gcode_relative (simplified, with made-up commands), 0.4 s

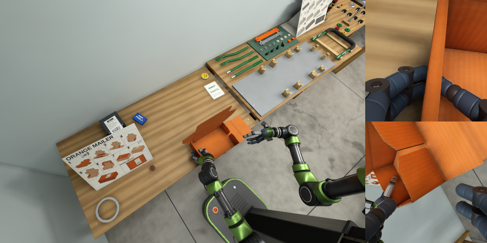R 406 -231 910, 47 66 -59, -47 -37 -80, 70, tips 0 -44 145, 12 43 147, -12 43 146. L 571 58 848, 66 -3 -75, -11 -99 -5, 3, tips 0 16 143, 12 -4 145, -12 -4 146. Base. Camera 480 323 1885, 27 -31 -91, -69 -73 5

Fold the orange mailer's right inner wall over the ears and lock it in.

T1 G91 G1 X-19.5 Y-26.2 Z-21.8 A1.1 B-0.9 C-4.6 S69.7
T2 G91 G1 X0.0 Y0.0 Z0.0 A0.0 B0.0 C0.0 S0.0
